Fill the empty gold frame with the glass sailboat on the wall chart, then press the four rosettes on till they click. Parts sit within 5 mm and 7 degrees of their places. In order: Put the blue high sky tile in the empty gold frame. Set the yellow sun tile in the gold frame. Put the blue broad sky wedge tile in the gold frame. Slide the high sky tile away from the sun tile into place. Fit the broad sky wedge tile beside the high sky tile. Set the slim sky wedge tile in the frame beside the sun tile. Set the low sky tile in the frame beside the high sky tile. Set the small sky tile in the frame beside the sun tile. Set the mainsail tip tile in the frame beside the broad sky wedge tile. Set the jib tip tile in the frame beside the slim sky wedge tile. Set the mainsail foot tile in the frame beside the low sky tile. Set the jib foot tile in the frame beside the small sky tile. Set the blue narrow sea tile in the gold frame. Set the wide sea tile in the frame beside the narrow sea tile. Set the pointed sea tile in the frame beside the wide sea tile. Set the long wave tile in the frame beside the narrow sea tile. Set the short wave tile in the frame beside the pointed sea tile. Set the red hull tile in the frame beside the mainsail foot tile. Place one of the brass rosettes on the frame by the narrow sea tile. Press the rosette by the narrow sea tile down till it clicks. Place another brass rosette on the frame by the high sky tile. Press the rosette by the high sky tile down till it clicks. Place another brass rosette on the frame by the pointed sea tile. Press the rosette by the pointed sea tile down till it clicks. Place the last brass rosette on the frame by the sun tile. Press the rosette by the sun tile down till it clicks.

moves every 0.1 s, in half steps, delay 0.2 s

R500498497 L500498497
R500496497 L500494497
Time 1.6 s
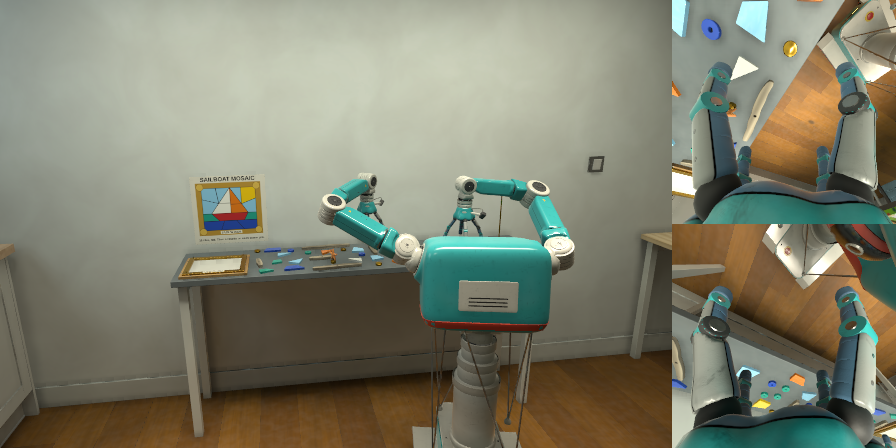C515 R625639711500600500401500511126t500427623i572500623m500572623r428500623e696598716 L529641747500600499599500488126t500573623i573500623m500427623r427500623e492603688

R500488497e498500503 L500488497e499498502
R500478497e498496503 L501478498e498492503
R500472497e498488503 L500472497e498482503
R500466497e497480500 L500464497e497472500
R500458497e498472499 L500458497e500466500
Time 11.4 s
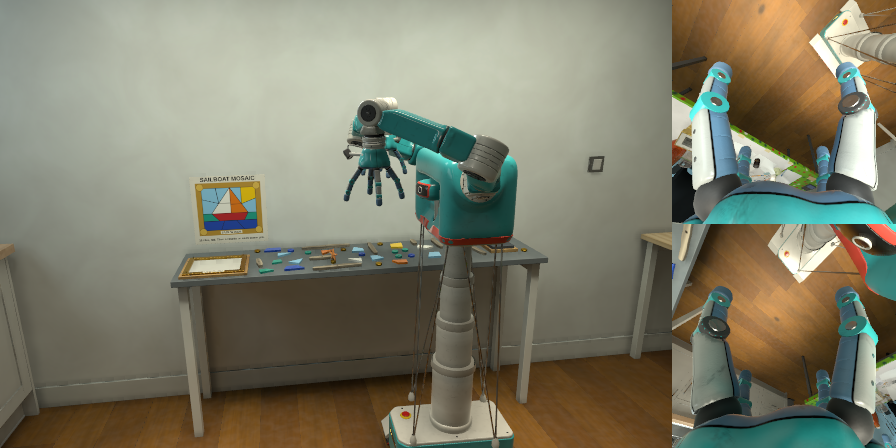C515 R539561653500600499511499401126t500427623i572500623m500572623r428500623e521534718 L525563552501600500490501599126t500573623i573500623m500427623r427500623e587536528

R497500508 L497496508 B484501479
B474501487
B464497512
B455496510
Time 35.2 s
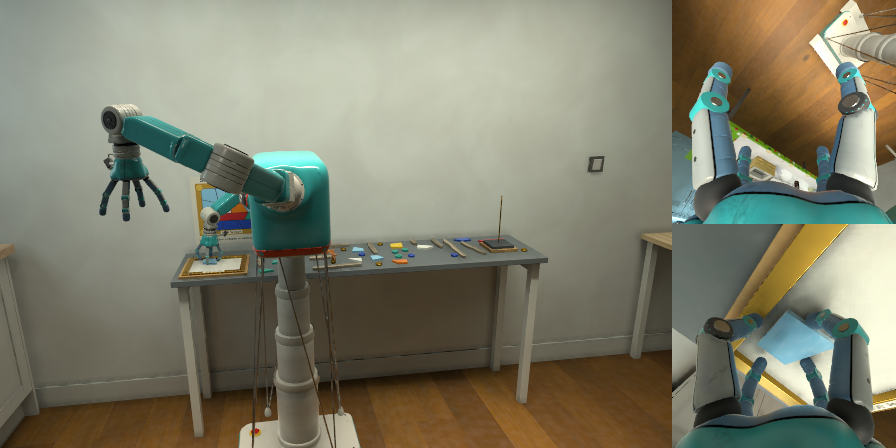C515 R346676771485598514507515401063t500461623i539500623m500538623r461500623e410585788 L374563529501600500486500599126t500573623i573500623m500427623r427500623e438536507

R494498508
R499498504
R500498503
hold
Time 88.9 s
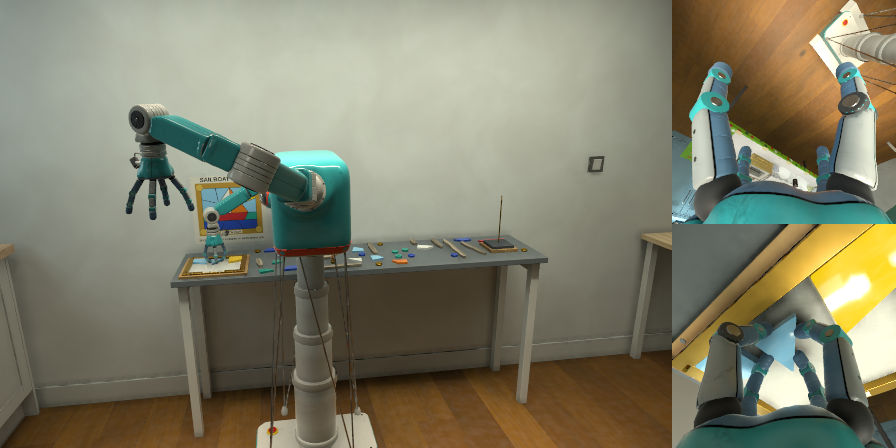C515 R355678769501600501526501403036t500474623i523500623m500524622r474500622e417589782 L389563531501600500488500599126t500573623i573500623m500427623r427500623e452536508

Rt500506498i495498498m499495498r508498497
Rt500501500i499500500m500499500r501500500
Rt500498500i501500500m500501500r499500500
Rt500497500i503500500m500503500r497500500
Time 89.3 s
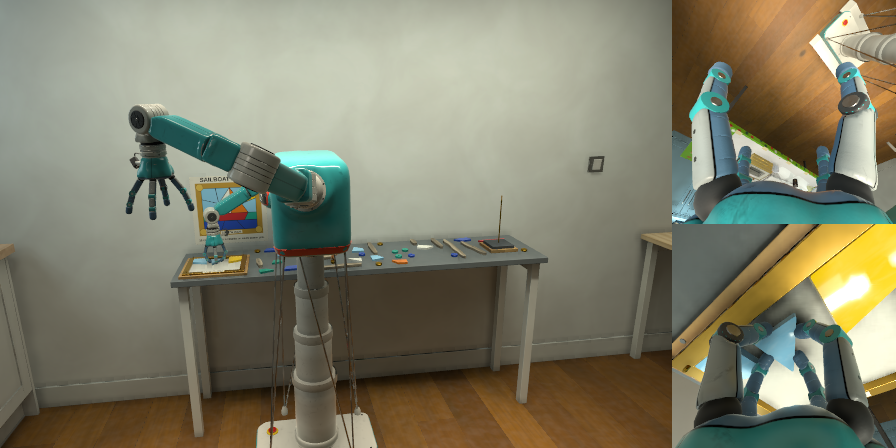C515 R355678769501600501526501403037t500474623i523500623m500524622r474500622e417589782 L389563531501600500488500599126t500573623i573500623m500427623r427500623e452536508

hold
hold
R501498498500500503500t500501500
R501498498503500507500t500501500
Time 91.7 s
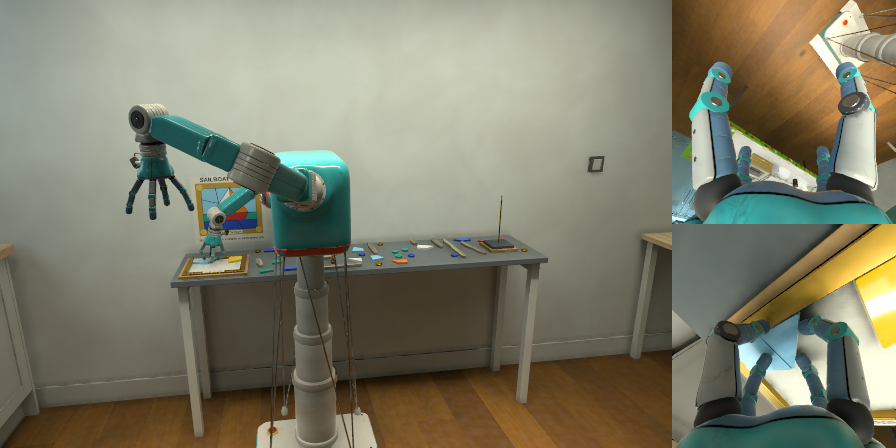C515 R349676773477596513526519406045t500471623i529500623m500529623r470500623e420586785 L389563531501600500488500599126t500573623i573500623m500427623r427500623e452536508

R500498503500502500500
R499498502
R499498502500502500500
R499498502
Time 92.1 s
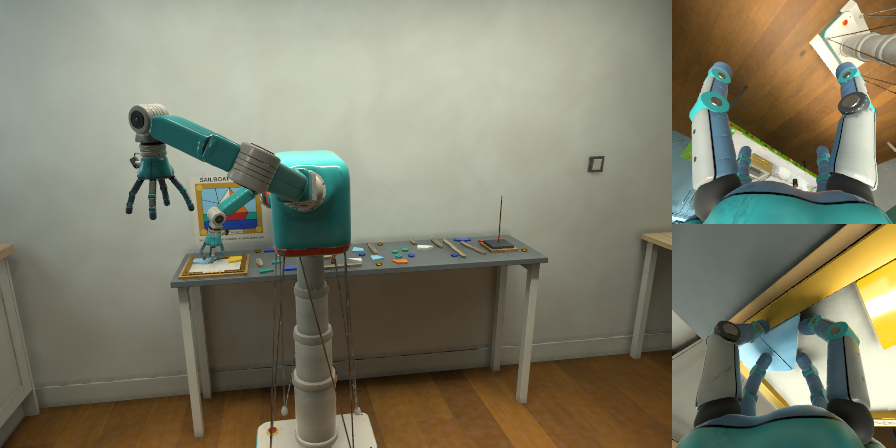C515 R349676773477596514526519405046t500471623i530500623m500530623r470500623e420586785 L389563531501600500488500599126t500573623i573500623m500427623r427500623e452536508

hold
hold
hold
hold
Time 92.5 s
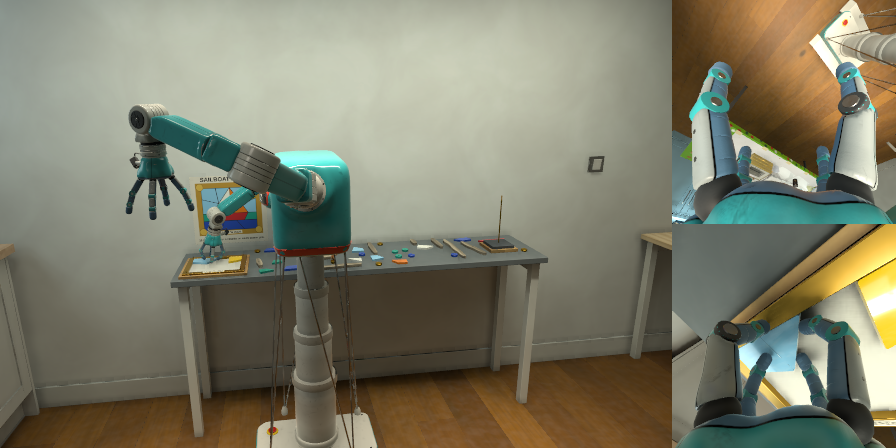C515 R349676773477596514525519405046t500471623i530500623m500530623r470500623e419586785 L389563531501600500488500599126t500573623i573500623m500427623r427500623e452536508

hold
R500498500
hold
R499498502
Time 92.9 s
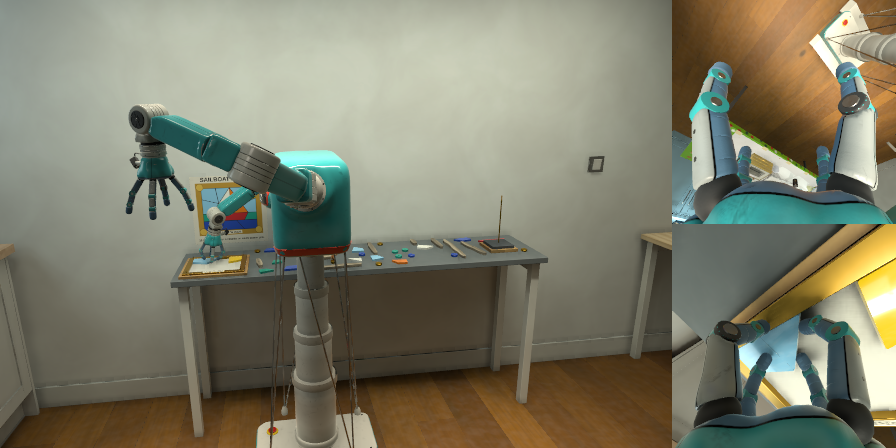C515 R349676773477596514525519405046t500471623i530500623m500530623r470500623e419586785 L389563531501600500488500599126t500573623i573500623m500427623r427500623e452536508

Rm500500499
hold
hold
hold
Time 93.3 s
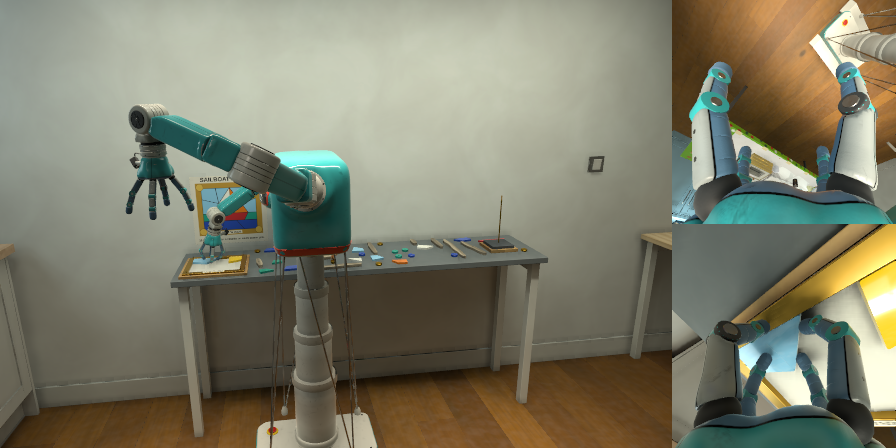C515 R348676773477596514525519405046t500471623i530500623m500530623r470500623e419587785 L389563531501600500488500599126t500573623i573500623m500427623r427500623e452536508

R500496500m500499500
hold
Ri499500501
hold
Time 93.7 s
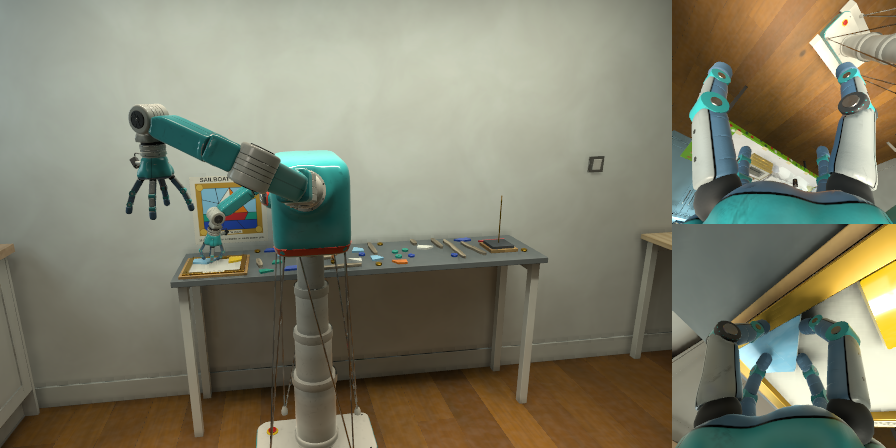C515 R348676773477596514525519405046t500471623i530500623m500530623r470500623e419587785 L389563531501600500488500599126t500573623i573500623m500427623r427500623e452536508

R502496501t500498500i500500501m500500501r499500500
R506484499m500501501
R512468501497502500500
R530450509495508497500i500500499
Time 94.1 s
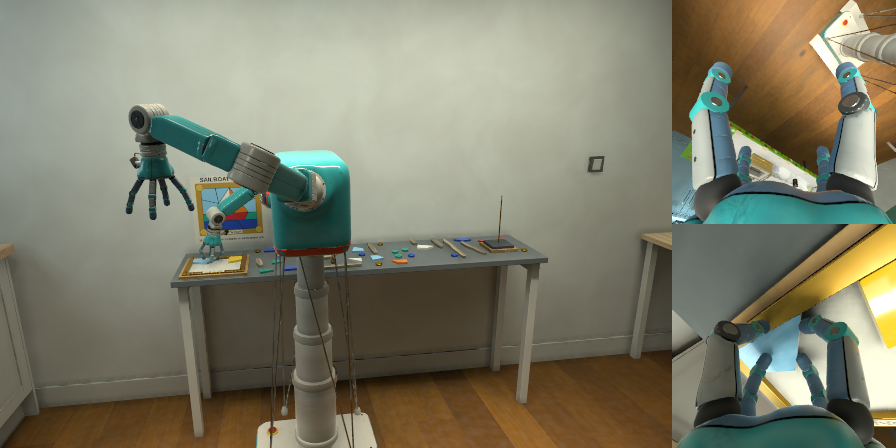C515 R348676773477596514525519405047t500470623i530500624m500530623r470500623e420586785 L389563531501600500488500599126t500573623i573500623m500427623r427500623e452536508

R550444519493514493500
R576460532490520490500i501500499
R593484542487524488500i501500500
R601496548486526485500
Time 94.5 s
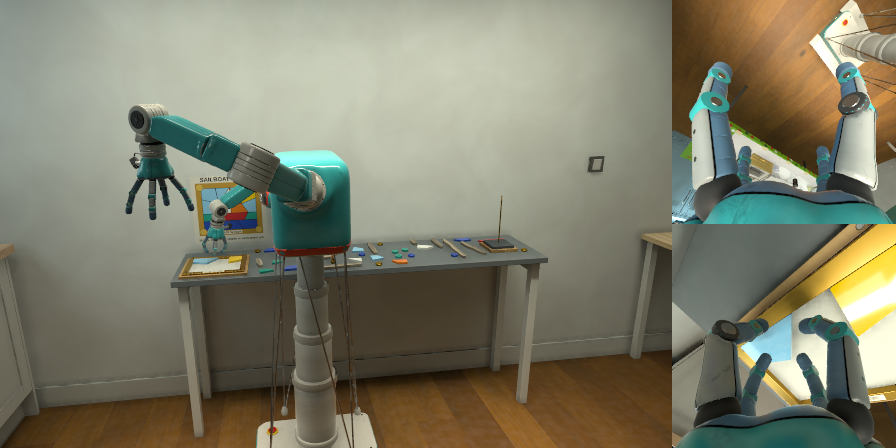C515 R356666776481598511519515403049t500469623i530500623m500531624r469500623e427575791 L389563531501600500488500599126t500573623i573500623m500427623r427500623e452536508

R604498547487528483500
R599498544489528485500
R590498540490524486500
R564498531494518488500
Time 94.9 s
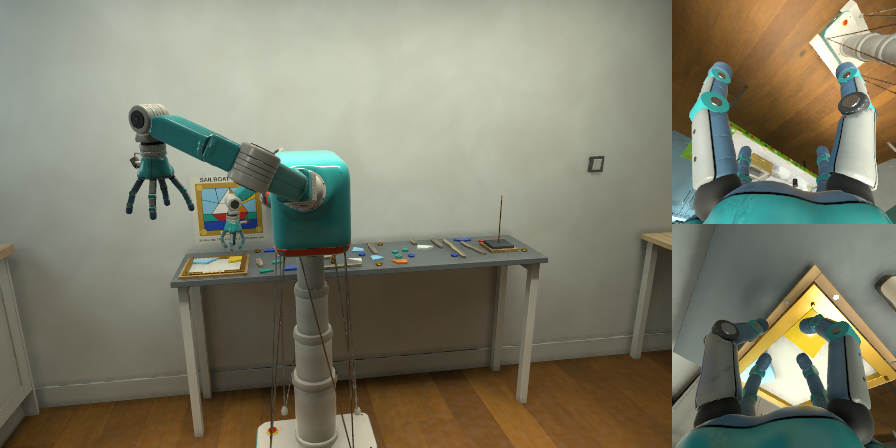C515 R378666786493600505500505400049t500469623i531500623m500531624r469500623e437565795 L389563532501600500488500599126t500573623i573500623m500427623r427500623e452536508

R540498519496510492500
R519498508498504496500
hold
hold
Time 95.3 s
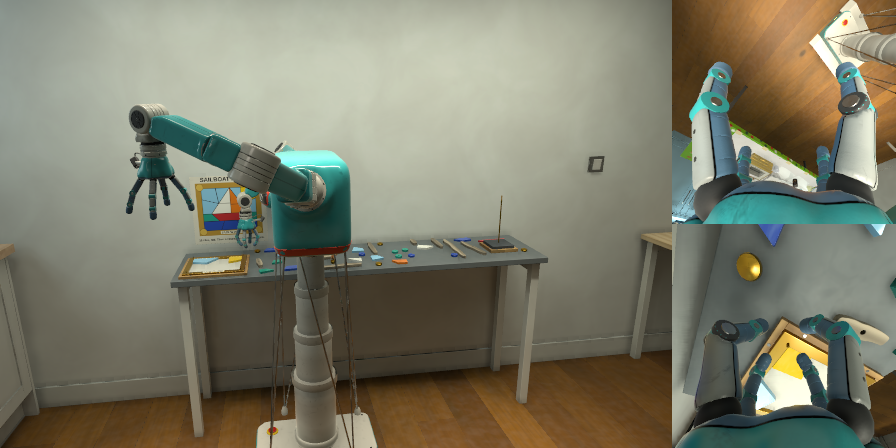C515 R390666791501600501489501401049t500469623i531500623m500531624r469500623e440560795 L389563532501600500488500599126t500573623i573500623m500427623r427500623e452536508

B499500500
B492500501
B478500501
B463501498
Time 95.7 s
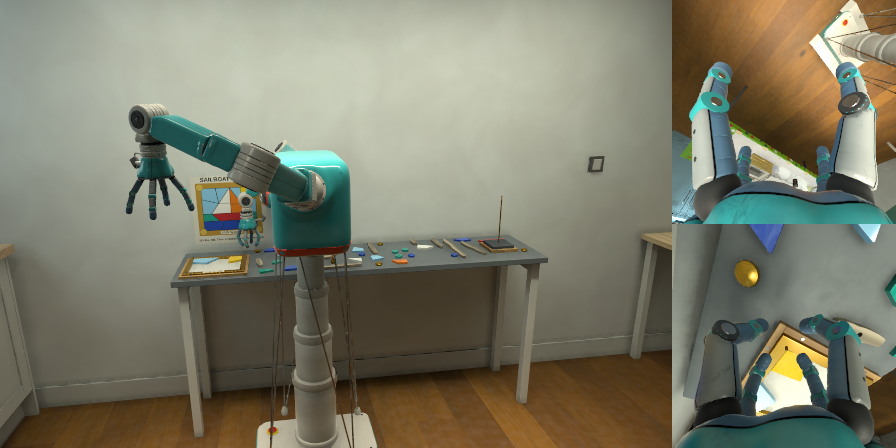C515 R390666791501600500489501401049t500469623i531500623m500531624r469500623e440560795 L389563532501600500488500599126t500573623i573500623m500427623r427500623e452536508

B452502494
B446502496
R500498500 B444502497
B450502498
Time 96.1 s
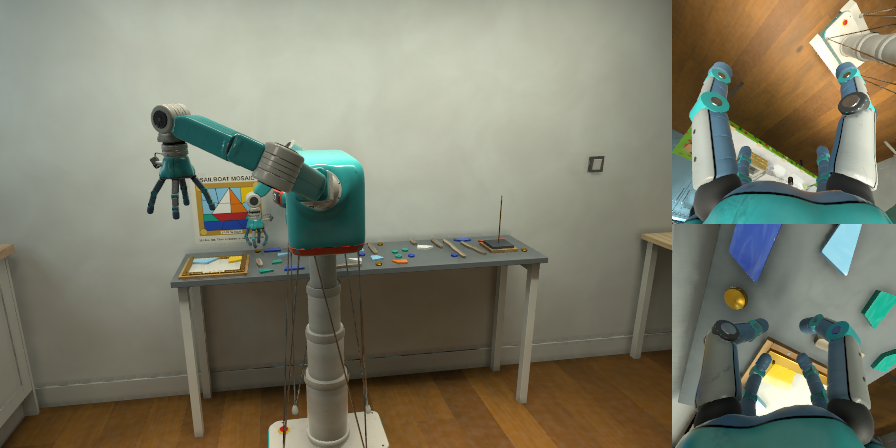C515 R403666792501600501490501401049t500469623i531500623m500531624r469500623e453560797 L405563533501600500487500599126t500573623i573500623m500427623r427500623e468536510

B458502498
B472502499
hold
hold
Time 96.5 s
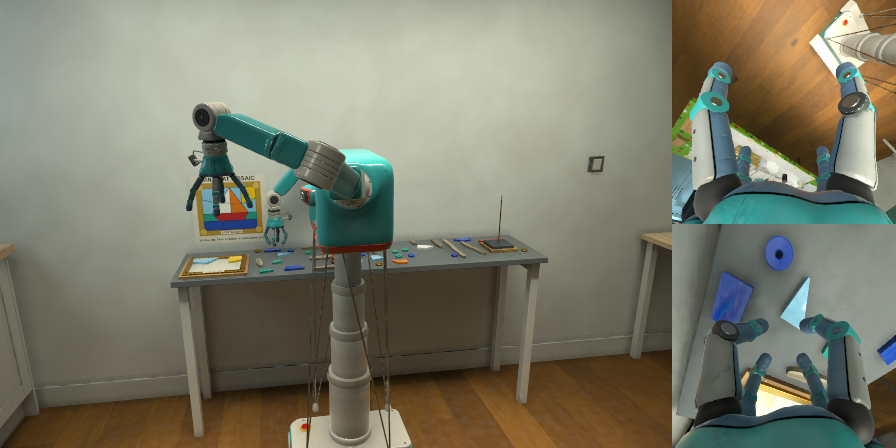C515 R424666795501600500490500401049t500469623i531500623m500531624r469500623e474560800 L427563536501600500487500599126t500573623i573500623m500427623r427500623e489536513

hold
hold
hold
hold
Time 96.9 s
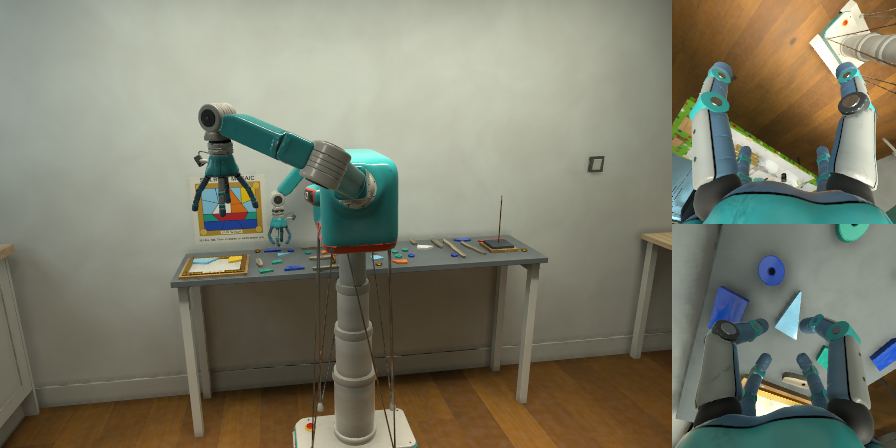C515 R427666796501600501490501401049t500469623i531500623m500531624r469500623e477560800 L428564536501600500487500599126t500573623i573500623m500427623r427500623e492536513

hold
hold
hold
B500500500
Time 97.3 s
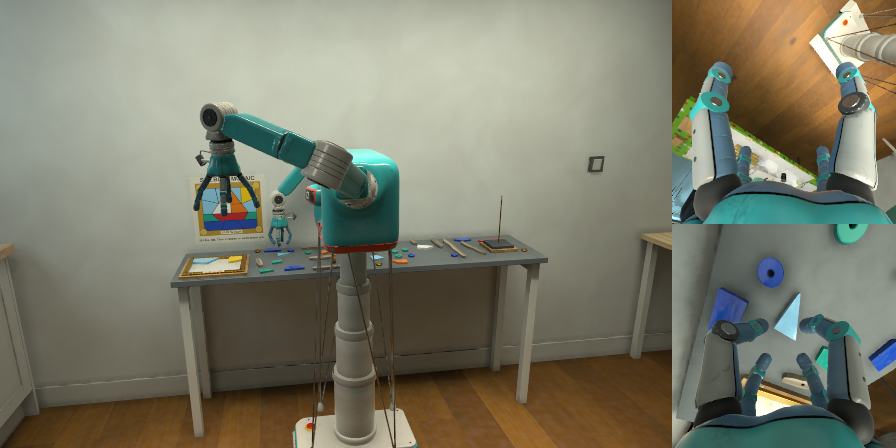C515 R427666796501600500490501401049t500469623i531500623m500531624r469500623e477560800 L429563536501600500487500599126t500573623i573500623m500427623r427500623e492536513

hold
hold
hold
hold
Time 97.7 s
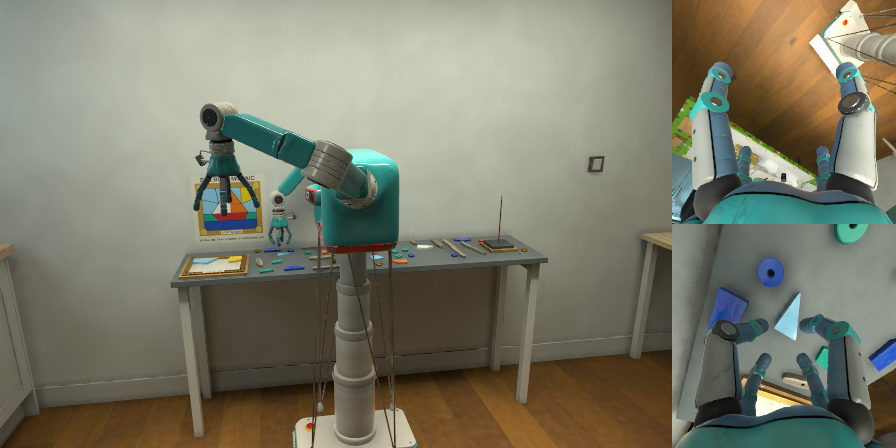C515 R427666796501600500490501401049t500469623i531500623m500531624r469500623e477560800 L429563536501600500487500599126t500573623i573500623m500427623r427500623e492536513

hold
hold
hold
R502498501
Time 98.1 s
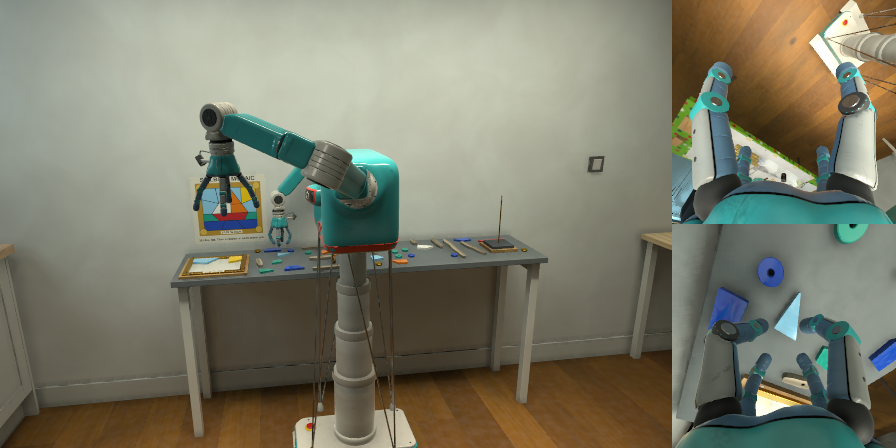C515 R427666796501600500490501401049t500469623i531500623m500531624r469500623e477560800 L429563536501600500487500599126t500573623i573500623m500427623r427500623e492536513

hold
hold
hold
R504504491500498500500
R506514485500496500500
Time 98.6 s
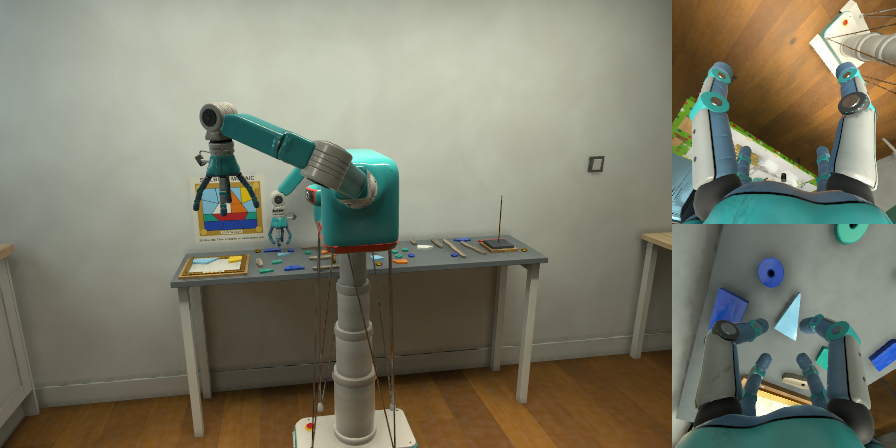C515 R427666796501600500490501401049t500469623i531500623m500531624r469500623e477560800 L429563536501600500487500599126t500573623i573500623m500427623r427500623e492536513

R505530486
R502542494
R501548498
R502546501
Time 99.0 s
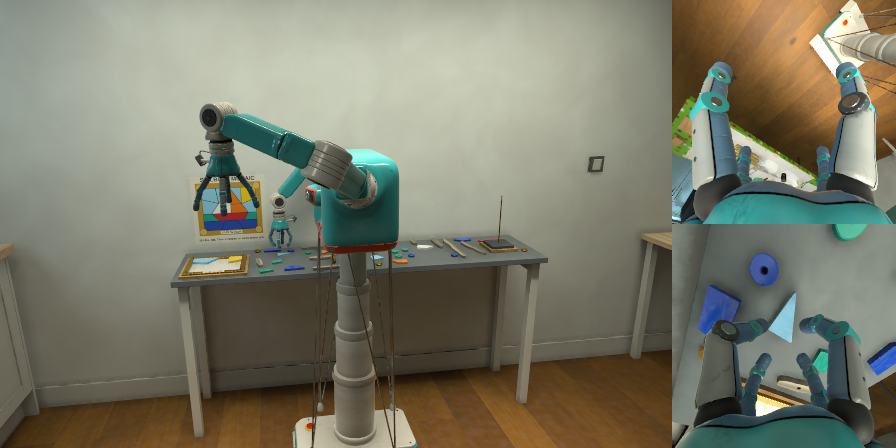C515 R428671793501600500491501400049t500469623i531500623m500531624r469500623e476566800 L429563536501600500487500599126t500573623i573500623m500427623r427500623e492536513

R502534501
R502520501
hold
hold
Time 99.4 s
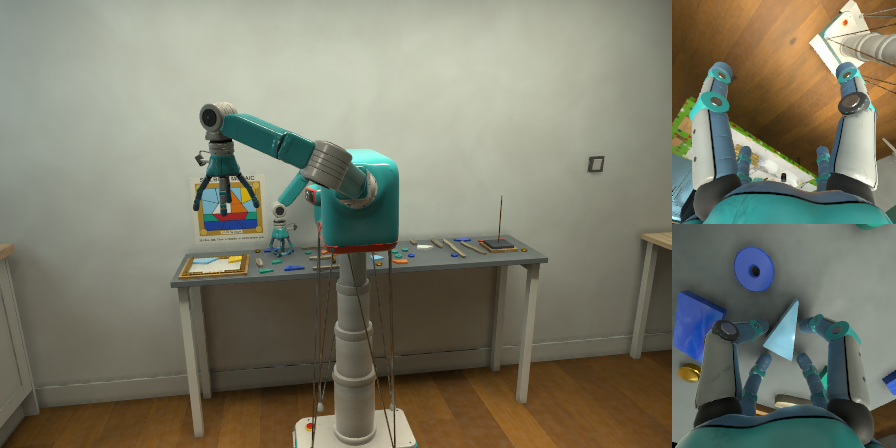C515 R428680794501600500491500400049t500469623i531500623m500531624r469500623e475572800 L429563536501600500487500599126t500573623i573500623m500427623r427500623e492536513

hold
Rm500501500
Rr499500500
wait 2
Rt500505500i495500500m500495500r504500500
hold
Ri495500500m500495500r505500500
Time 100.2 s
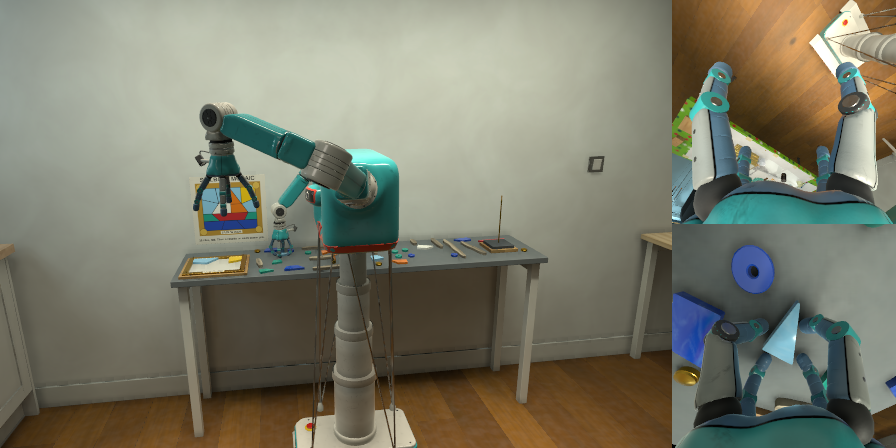C515 R428680794501600500491500400049t500469623i531500623m500531623r469500623e475572800 L429563536501600500487500599126t500573623i573500623m500427623r427500623e492536513

R502500501t500505500i495500500m500495500r505500500
Ri495500500m500495500r504500500
Rt500505500i495500500m500495500r505500500
Rt500501500i499500500m500495500r499500500
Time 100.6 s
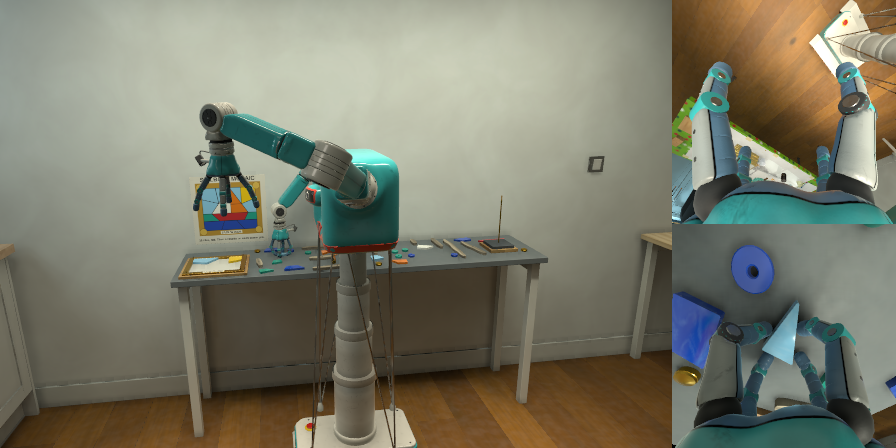C515 R428680793501600500491500400037t500475623i526500623m500526623r474500623e475572800 L429563536501600500487500599126t500573623i573500623m500427623r427500623e492536513

Rt500499500m500495500
Rt500504498i494500497m500495498r505500498
Rt500508497i488500495m500491496r512500496
Rt500512495i483500493m500486494r517500494
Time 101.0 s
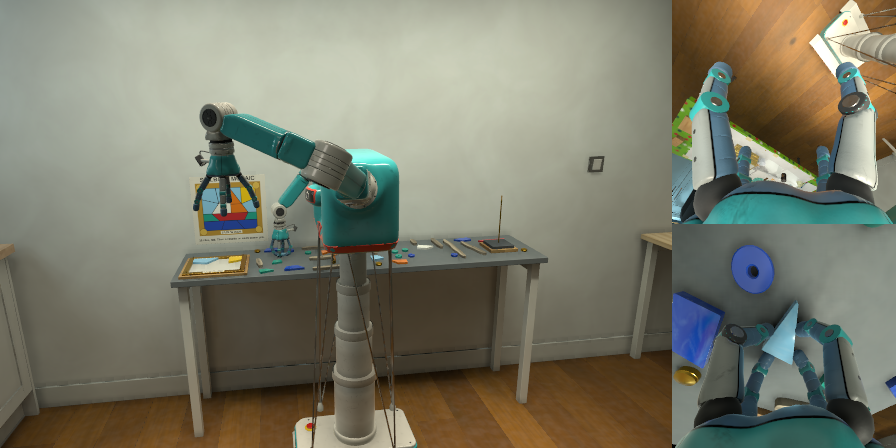C515 R428680793501600500491500400034t500476623i525500624m500523624r474500623e475572800 L429563536501600500487500599126t500573623i573500623m500427623r427500623e492536513

hold
R500498500m500488495
R500494500i486499494m500489495
R500482500r515499494
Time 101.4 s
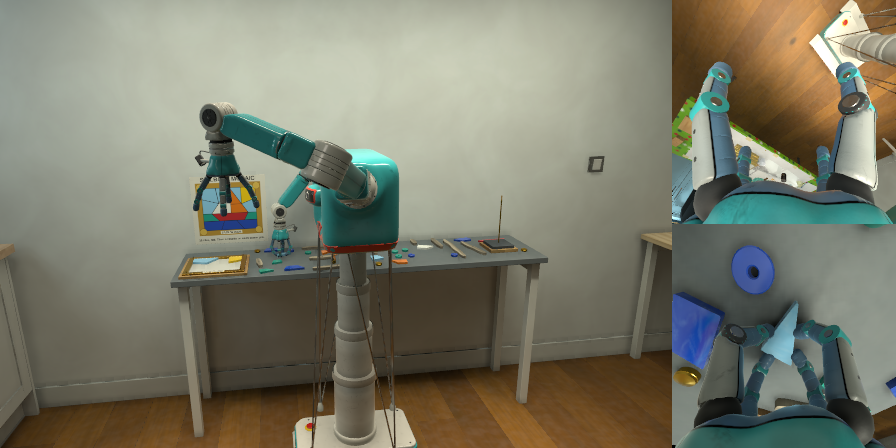C515 R428680794501600501491501400030t500477623i522500622m500520622r476500623e475572800 L429563536501600500487500599126t500573623i573500623m500427623r427500623e492536513

R498466499500502500500i487499495r515499494
R486450492500518500500
R464438482500540500500i487499495r515499494
R442446471502566501500i486498495r515499494
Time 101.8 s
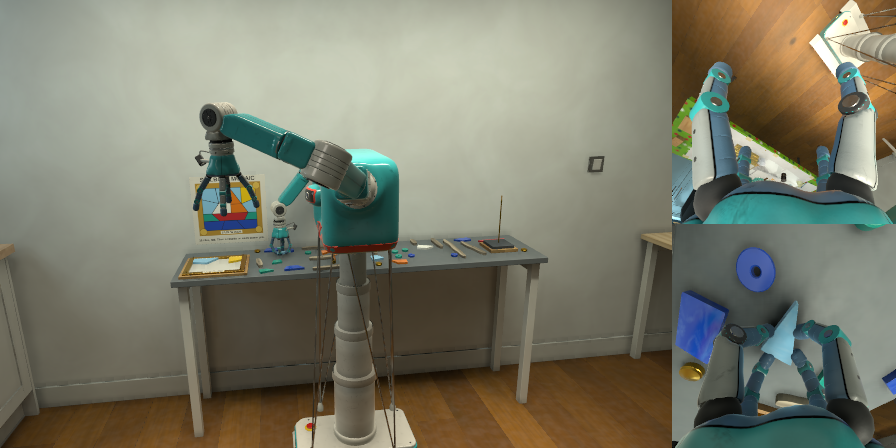C515 R428676793501600501489501401030t500477623i522500623m500520622r476500623e476568800 L429563536501600500487500599126t500573623i573500623m500427623r427500623e492536513

R424468462502588501500i486498495r515498494
R414488455502600501500i487498495r515498494
R412496454502604501500t500512495i487498494r515498494
R414496455502604501500i487498494r515498494
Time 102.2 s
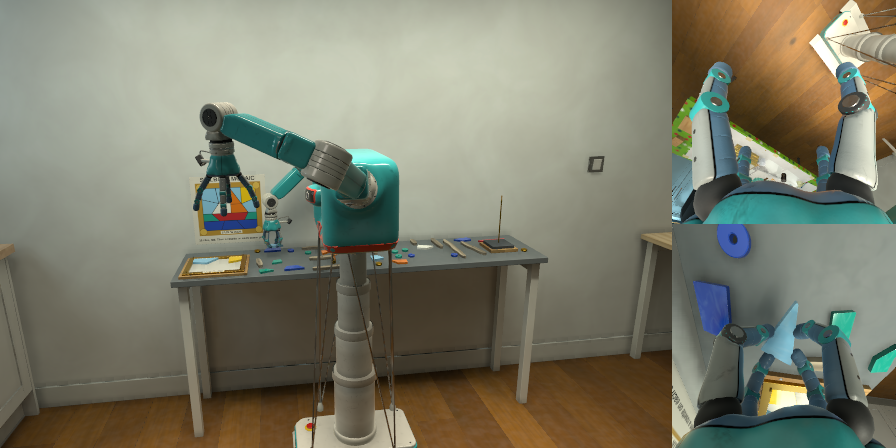C515 R417667788501600501448501415030t500477623i522500623m500520622r476500623e472569799 L429563536501600500487500599126t500573623i573500623m500427623r427500623e492536513

R415496457502602501500i487498495r515498494e438544466
R430496464502586501500t500511496i487497495m499490496r515498494
R450496474502560501500i487497495m499490496r515497494
R473496486500534500500i487497495m499490496r515497494
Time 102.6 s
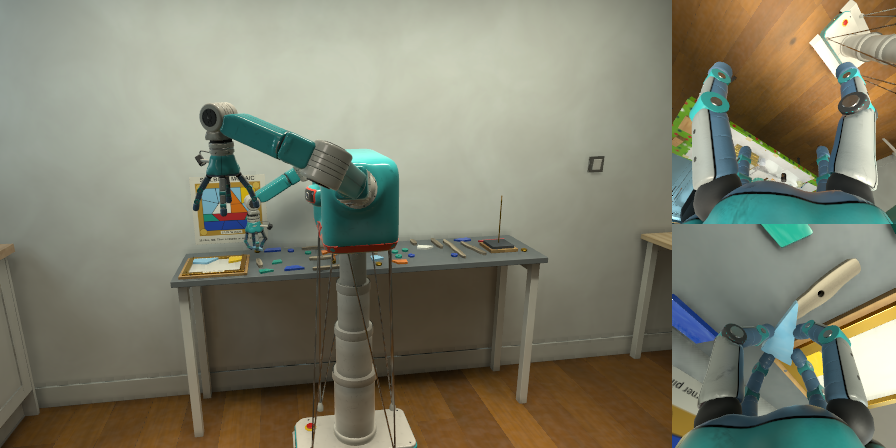C515 R398666778501600501404501474029t500477623i522500623m500520622r476500623e460580793 L429563536501600500487500599126t500573623i573500623m500427623r427500623e492536513

Rt500512495i487497495m499490496r515497494
Ri487497495m499490496r516497494
R501498498500500503500i487497495m499490496r516497494
R500498500i487497494m499490495r516497493
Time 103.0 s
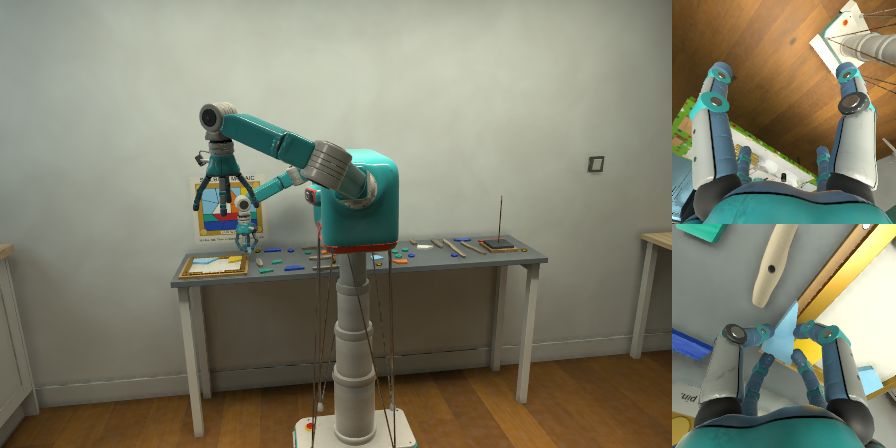C515 R391666775501600500400501503030t500477623i522500623m500520622r476500623e455583790 L429563536501600500487500599126t500573623i573500623m500427623r427500623e492536513

R502496501500500500500i486497494m499490495r515497493
Ri487496495m499490496r515497494 B504500500
Ri487496495m499490496r515497494 B516500500
Ri487496495m499490496r515497494 B531500499
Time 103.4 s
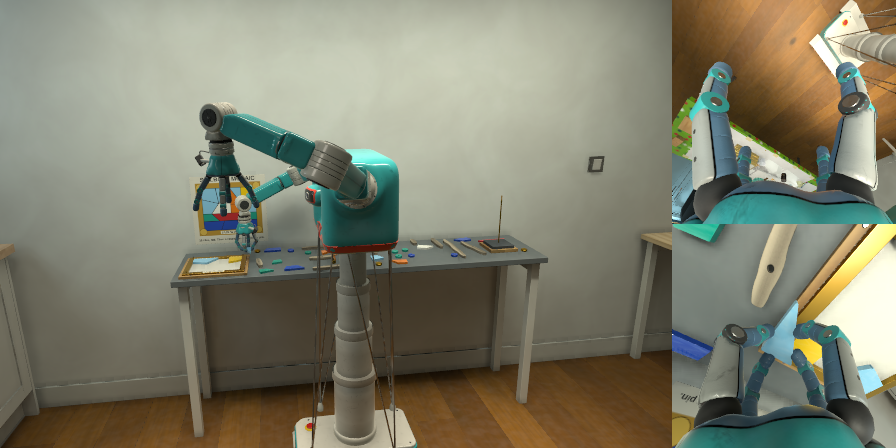C515 R391666775501600500400501503030t500477623i522500623m500520622r476500623e454583790 L429563536501600500487500599126t500573623i573500623m500427623r427500623e491536513

Ri487496495m499490496r515496494 B543500498
Ri487496495m499491497r516496494 B549500497
Ri487496495m499491497r516496494 B551500497
R504496501i487496495m499491497r516496494 B546500496
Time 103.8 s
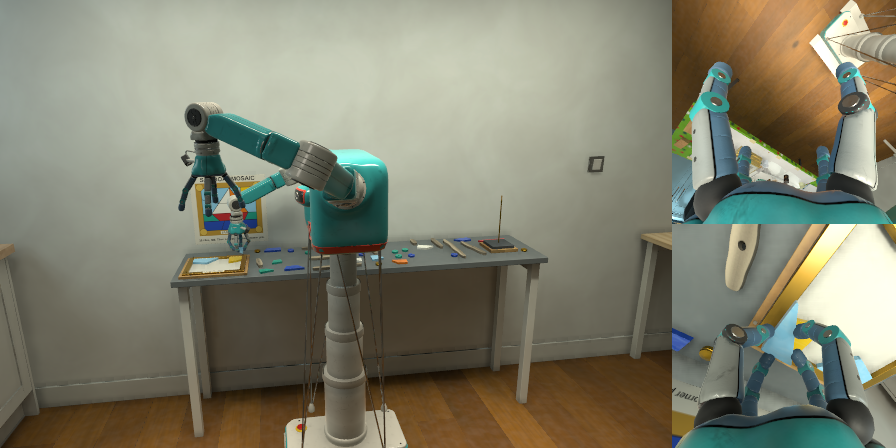C515 R376666773501600500400501503030t500477623i522500623m500520622r476500623e437583787 L414564534501600500487500599126t500573623i573500623m500427623r427500623e474536511

Ri487496495m499490496r516496494 B534500496
Ri487496495m499490496r516496494 B519499497
Ri487496494m499491496r516496493
Ri487496494m499491496r516496493
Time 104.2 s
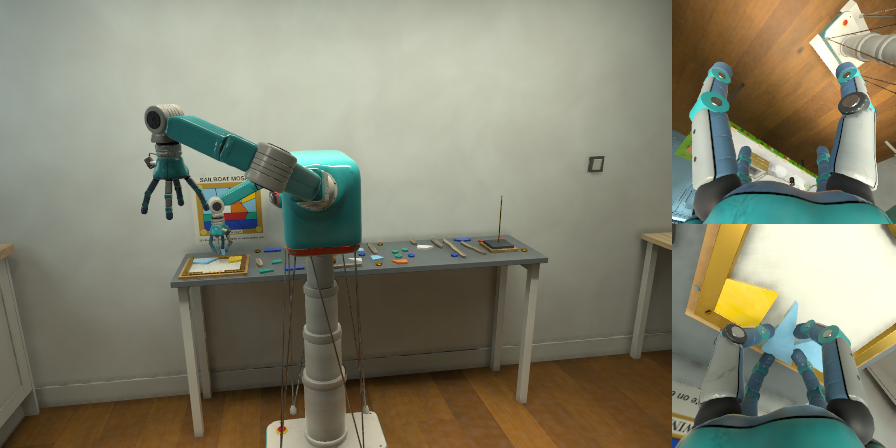C515 R360667771501600500400501504030t500477623i522500623m500520623r476500623e425583786 L396564532502600500488500599126t500573623i573500623m500427623r427500623e461536509

Ri487496495m499491496r516496493
Ri487496495m499491496r516496493
Ri487495495m499491496r516496493
Ri487495495m499491497r516496494
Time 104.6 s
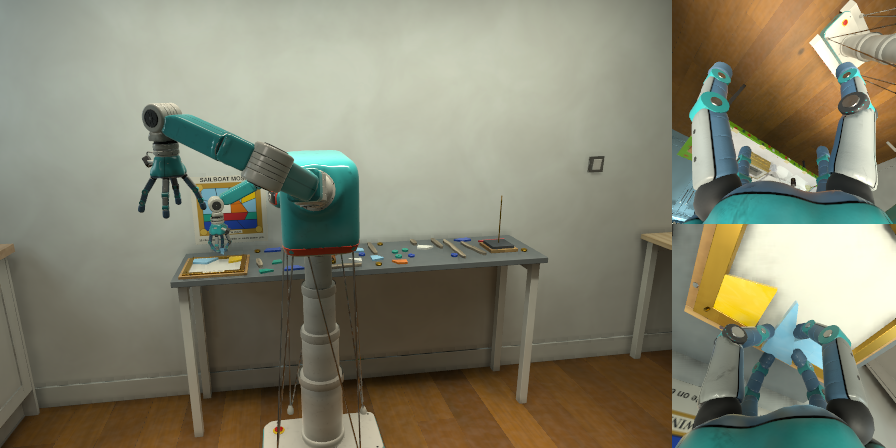C515 R360666771501600500400501504030t500477623i522500623m500520623r476500623e424583786 L396563533501600500488500599126t500573623i573500623m500427623r427500623e458536509

Ri487495495m499491497r515496494
Ri487495495m499492497r516496494
Ri487495495m499491496r516495493
Ri487495495m499491496r516495493 B500500500
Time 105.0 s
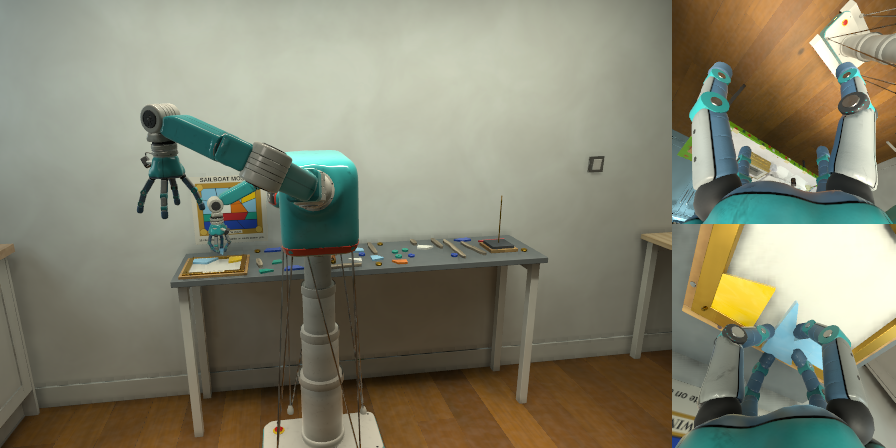C515 R360666771501600500400501504030t500477623i522500623m500521623r476500623e424583786 L396563533501600500488500599126t500573623i573500623m500427623r427500623e458536509

Ri487495495m499492497r516495493
Ri487495495m499492497r516495493
Ri487495495m499492497r516495493
Ri487495495m499492497r516495493
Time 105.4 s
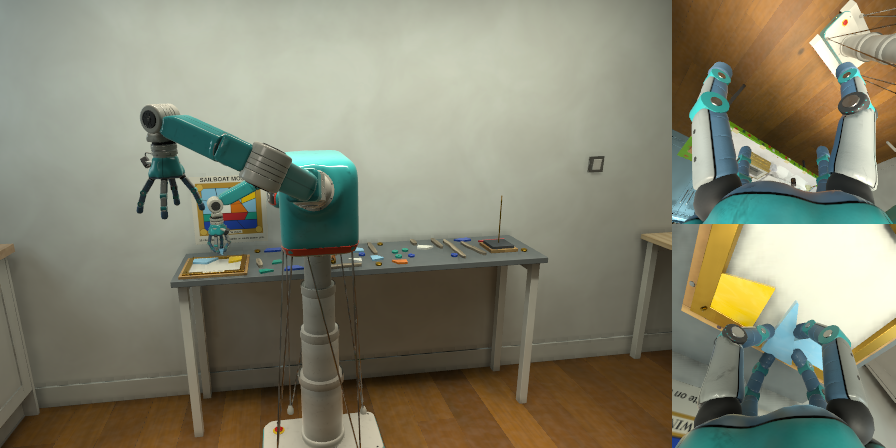C515 R360666771501600500400501504030t500477623i522500623m500520623r476500623e424583786 L396563533501600500488500599126t500573623i573500623m500427623r427500623e458536509

Ri487495495m499492497r516495493
Ri487495495m499492497r516495493
Ri487495495m499492497r516495493
R502504494i487495495m499492497r516495493
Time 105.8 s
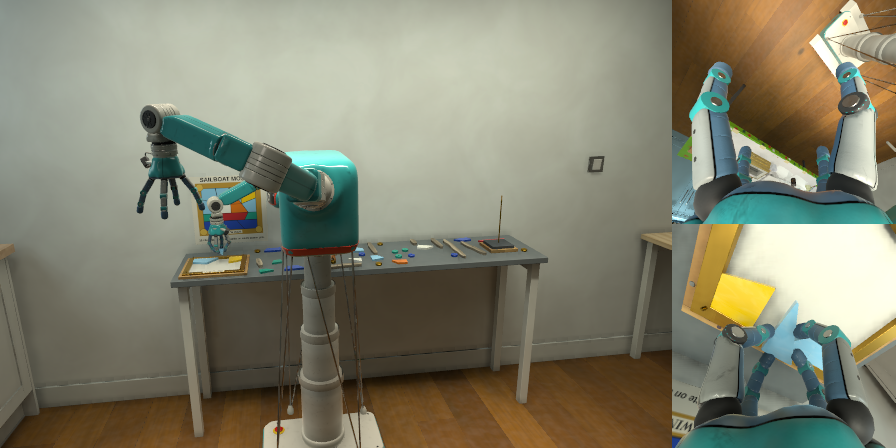C515 R360666771501600500400501504030t500477623i522500623m500521623r476500623e424583786 L396563532501600500488500599126t500573623i573500623m500427623r427500623e458536509

R500514486i487495495m499492497r516495493
R502532487i487495495m499492497r516495494
R501546496i487495495m499492497r516495494
R503546500i487495495m499492497r516495493
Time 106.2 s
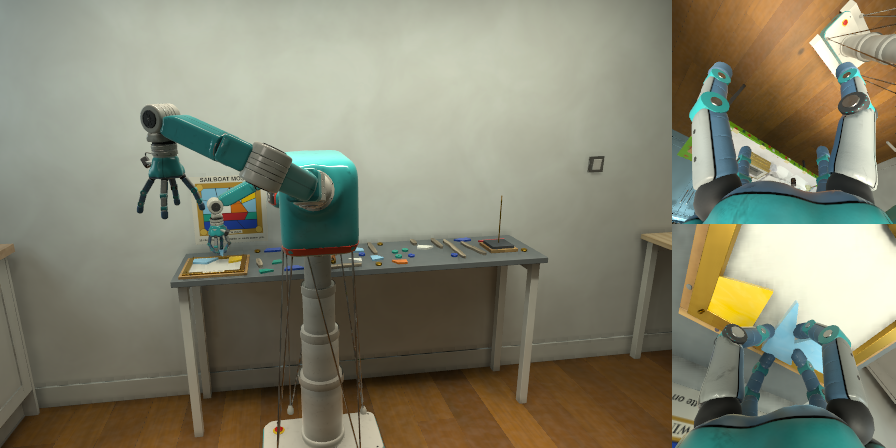C515 R360669769501600500400501504030t500477623i522500623m500521623r476500623e423585785 L396563532501600500488500599126t500573623i573500623m500427623r427500623e458536509

R502532501i487495495m499492497r516495493
R502514501i487495495m499492497r516495493
R503504500i487495495m499492497r516495493
Ri487495495m499492497r516495493
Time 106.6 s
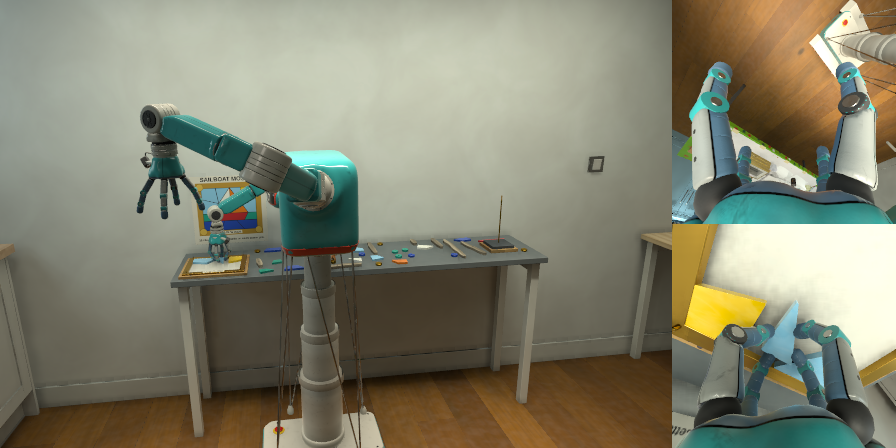C515 R360677769501600500400501504030t500477623i522500623m500521623r476500623e422590783 L395563533501600500488500599126t500573623i573500623m500427623r427500623e458536509

Ri487495495m499492497r516495493
R500496500i487495495m499492497r516495493
Ri487495495m499492497r516495493
Ri487495495m499492497r516495493
